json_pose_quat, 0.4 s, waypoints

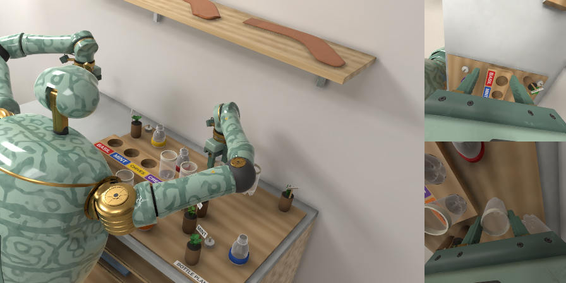R 581 -219 103, 0 0 -100, 98 -17 0, 54. L 434 285 201, 0 0 -100, 100 0 0, 67. Base. Camera -441 -801 929, 73 44 -52, 59 -80 15
{"right": {"position": [0.581, -0.219, 0.103], "rotation": [0.001, -0.766, -0.643, 0.000], "gripper": 0.054}, "left": {"position": [0.434, 0.285, 0.201], "rotation": [0.001, 0.706, 0.708, 0.002], "gripper": 0.067}, "base": [0.000, 0.000, 0.000]}

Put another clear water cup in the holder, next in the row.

{"right": {"position": [0.582, -0.213, 0.164], "gripper": 0.050}}
